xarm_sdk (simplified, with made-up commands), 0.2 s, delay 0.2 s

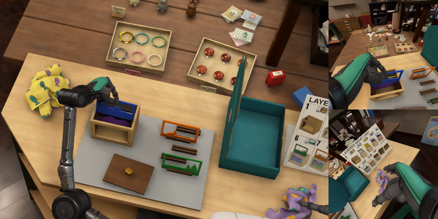R 418 -142 299, 42 63 -65, 61 -73 -31, 96, tips 15 -12 123, 21 106 124, 4 106 125, -13 107 122, -28 104 102. L 489 567 231, 24 -48 -85, -93 -36 -6, 0, tips 15 -40 124, 16 -54 126, 6 -44 66, -10 -41 59, -21 -41 53. Base. Camera -384 110 1694, 52 17 -84, 43 -90 9
right.set_servo_cartesian([418.1, -142.0, 298.7, -154.8, -43.9, 22.2])
right.set_gripper_position(850)
right.move_thumb(14.9, -12.0, 123.1)
right.move_index(21.1, 105.6, 124.2)
right.move_middle(3.9, 106.3, 125.3)
right.move_ring(-12.6, 106.7, 121.6)
right.move_little(-28.1, 104.4, 102.2)
left.set_servo_cartesian([489.0, 567.1, 230.9, -176.0, -31.9, -70.9])
left.set_gripper_position(0)
left.move_thumb(15.1, -40.0, 124.3)
left.move_index(16.3, -53.7, 125.7)
left.move_middle(6.4, -44.4, 66.2)
left.move_ring(-9.7, -41.5, 59.5)
left.move_little(-21.5, -40.8, 53.5)
base.move(0.0, 0.0, 0.0)

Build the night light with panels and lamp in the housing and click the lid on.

left.set_servo_cartesian([487.2, 572.4, 220.9, -176.4, -34.3, -71.0])
left.move_thumb(16.0, -46.7, 122.1)
left.move_index(17.1, -48.0, 123.1)
left.move_middle(6.4, -44.5, 66.2)
left.move_ring(-9.8, -41.6, 59.4)
left.move_little(-20.8, -40.0, 53.9)
base.move(0.1, 0.0, 0.0)
